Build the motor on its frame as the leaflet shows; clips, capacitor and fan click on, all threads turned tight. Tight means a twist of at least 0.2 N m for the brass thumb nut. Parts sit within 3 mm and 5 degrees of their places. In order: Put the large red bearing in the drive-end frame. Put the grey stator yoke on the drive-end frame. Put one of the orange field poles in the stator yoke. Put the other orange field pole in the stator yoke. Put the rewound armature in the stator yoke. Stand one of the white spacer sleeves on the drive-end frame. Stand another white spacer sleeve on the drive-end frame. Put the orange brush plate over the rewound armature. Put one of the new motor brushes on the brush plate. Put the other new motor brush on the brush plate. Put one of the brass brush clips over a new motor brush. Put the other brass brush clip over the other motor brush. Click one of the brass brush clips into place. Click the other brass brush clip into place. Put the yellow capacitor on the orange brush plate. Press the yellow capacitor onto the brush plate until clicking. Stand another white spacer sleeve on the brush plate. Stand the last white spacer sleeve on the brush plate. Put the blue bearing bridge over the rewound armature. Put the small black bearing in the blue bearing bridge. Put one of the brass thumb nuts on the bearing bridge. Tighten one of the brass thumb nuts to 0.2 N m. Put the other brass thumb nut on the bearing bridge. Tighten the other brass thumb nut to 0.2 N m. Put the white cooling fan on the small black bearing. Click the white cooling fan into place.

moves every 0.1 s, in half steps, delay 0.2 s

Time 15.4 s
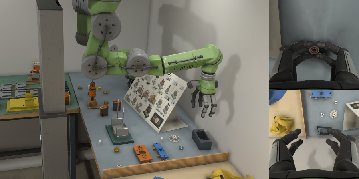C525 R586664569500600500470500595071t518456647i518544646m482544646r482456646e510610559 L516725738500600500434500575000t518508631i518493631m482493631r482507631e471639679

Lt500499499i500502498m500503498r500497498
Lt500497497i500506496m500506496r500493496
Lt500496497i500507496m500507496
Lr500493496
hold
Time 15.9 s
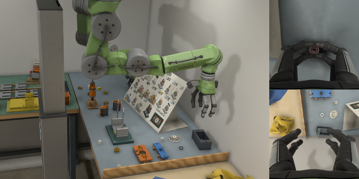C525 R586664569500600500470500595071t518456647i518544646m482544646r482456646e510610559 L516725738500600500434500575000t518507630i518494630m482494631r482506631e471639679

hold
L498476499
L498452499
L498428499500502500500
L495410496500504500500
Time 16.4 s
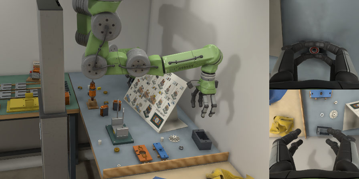C525 R586664569500600500470500595071t518456647i518544646m482544646r482456646e510610559 L516720738501600500434500575000t518507630i518494631m482494631r482506631e470638678

L488398493500514500500
L478394489499528502500
L468394486499540502500
L462396484497550500500
L458400479497558500500
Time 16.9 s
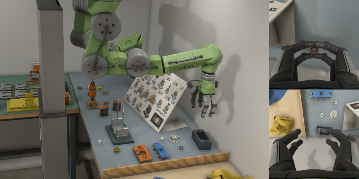C525 R586664569500600500470500595071t518456647i518544646m482544646r482456646e510610559 L512695736501600501449500586000t518507630i518494631m482494631r482506631e465632673

L459400475499562502500
L472402464499564502500
L491406451499564502500e491468476
L522422437499556502500e503484482
L548440428499546502500e514492488
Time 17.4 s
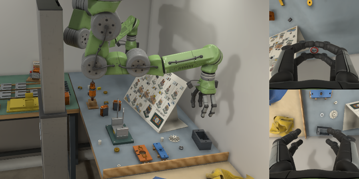C525 R586664569500600500470500595071t518456647i518544646m482544646r482456646e510610559 L504669728501600501501499600000t518507630i518494631m482494631r482506631e460622666

L566458427499536502500e522494491
L575470426499528502500e526496495
L577476423497524500500
L571478418497522500500
L555484409498522499500
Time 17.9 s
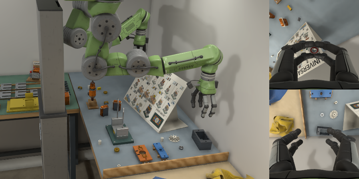C525 R586664569500600500470500595071t518456647i518544646m482544646r482456646e510611559 L521658709500600500532500595000t518507630i518494631m482494631r482506631e465621663

L536492400498522499500
L514500393498522499500
L492506392498520499500
L474512394498518499500
L462516397498516499500
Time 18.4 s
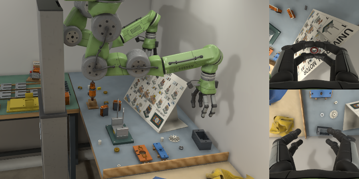C525 R586664569500600500470500595071t518456647i518544646m482544646r482456646e510611559 L529657683500600500550500587000t518507630i518494631m482494631r482506631e462621655

L456518401499516502500
L455520402499516502500
L454520401497516500500
L454520401497516500500
L454520401497514500500
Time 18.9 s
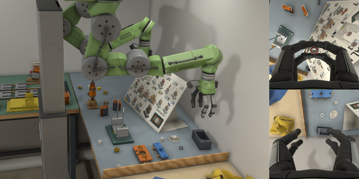C525 R586664569500600500470500595071t518456647i518544646m482544646r482456646e510611559 L518662654501600500563499577000t518507630i518494631m482494631r482506631e447626649

L454520401499514502500
L454520401499516502500
L455520400497516500500
L456520401497514500500e497516518
L455522402497514500500e504508515
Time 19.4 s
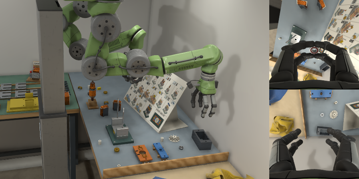C525 R586664569500600500470500595071t518456647i518544646m482544646r482456646e510611559 L508666630501600500573499569000t518507630i518494631m482494631r482506631e439631652

L456530405499514502500
Re500498500 L458540409499514502500e518526506
Re500496500 L465560422497512500500e516538502
L473578443497508500500
L485586469497504500500
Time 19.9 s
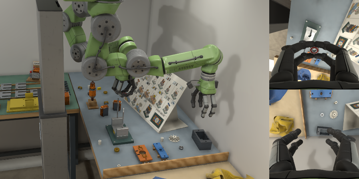C525 R586664569500600500470500595071t518456647i518544646m482544646r482456646e510610559 L497678605500600501581499559000t518507630i518494631m482494631r482506631e442637655

L494582488
L498564499
L499542502
L499522502
hold
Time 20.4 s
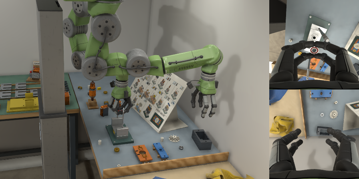C525 R586664569500600500470500595071t518456647i518544646m482544646r482456646e510610559 L496694602500600500582500558000t518507630i518494631m482494631r482506631e442646656

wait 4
L499500502
hold
hold
hold
L497510500
L498522499
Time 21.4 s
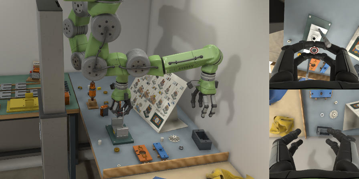C525 R586664569500600500470500595071t518456647i518544646m482544646r482456646e510610559 L496695603500600500582500558000t518507630i518494631m482494631r482506631e441646656

L498528499
L498528499
L497528500
L497528500
L497528500
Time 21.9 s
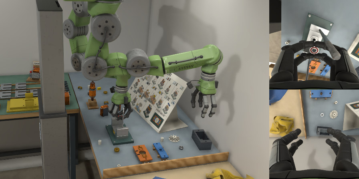C525 R586664569500600500470500595071t518456647i518544646m482544646r482456646e510610559 L496702602500600500582500558000t518507630i518494631m482494631r482506631e441648656

L497528500
L497528500
L500528500
L498528499
L497524500
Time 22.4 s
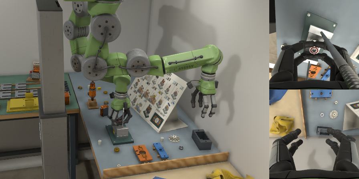C525 R586664569500600500470500595071t518456647i518544646m482544646r482456646e510610559 L496709602500600500582500558000t518507630i518494631m482494631r482506631e441650656

L497520500
L499516502
L499514502
L497512500
L498506499
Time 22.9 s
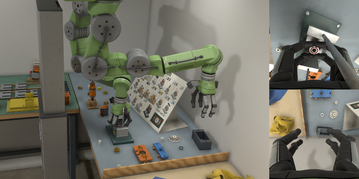C525 R586664569500600500470500595071t518456647i518544646m482544646r482456646e510610559 L496715602500600500582500558000t518507630i518494631m482494631r482506631e441651657

L497504500
hold
hold
L498500499500500500500
hold
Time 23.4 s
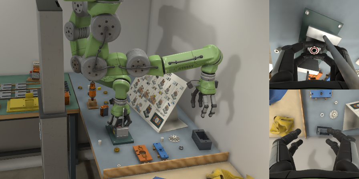C525 R586664569500600500470500595071t518456647i518544646m482544646r482456646e510610559 L496716602500600499582500558000t518507630i518495630m482494631r482506630e441651657

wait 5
Lt500497498r500494497
Lm500506497
Lt500499498i500504497m500504497r500496497
Lt500503500i500498499m500498499r500502499
Lt500508500i500491500m500491500r500509500
Lt500509501i500489501m500489501r500511501
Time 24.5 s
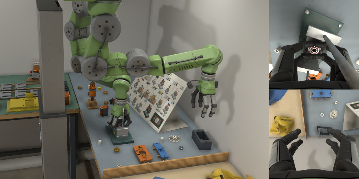C525 R586664569500600500470500595071t518456647i518544646m482544646r482456646e510610559 L496716602500600499582500558000t518508630i518494630m482494630r482507630e441651656

Lt500508501i500490501m500491501r500509501
Li500495500m500495500
hold
hold
Li500501500m500501500
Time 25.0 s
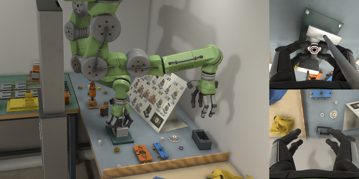C525 R586664569500600500470500595071t518456647i518544646m482544646r482456646e510610559 L496716602500600499582500558018t518518630i518484630m482484630r482517630e441651656

Lr500501500
Lt500500501r500500501
Lr500499500
Lt500497499i500504498m500504498r500496498
R499504504t500494500i500506500m500506500r500494500e503512502 L497490500t500496498i500505497m500505497r500494497
R503516510t500489500i500511500m500511500r500489500e505528504 L499474502t500499500i500499500m500499500r500500501e500500500
R505526516500502497500t500484500i500516500m500516500r500484500e508536506 L499452502i500497502r500502502e501488498
R507526518500504497500t500483500i500517500m500517500r500483500e505530506 L499446502m500497502e502484497
R502516511501502498500t500482500i500518500m500518500r500482500 L497468500e502490497
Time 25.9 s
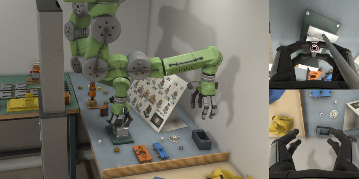C525 R587667571500600500470500595092t518445647i518554647m482554647r482446647e511615560 L496711602500600499582500558014t518515630i518485630m482485629r482514630e440650657

Lr500501500e502498497
L497500500
Rt500499500
Lt500501500i500499500m500499500r500501500
R501510506 L497486500t500506500i500494500m500494500r500506500
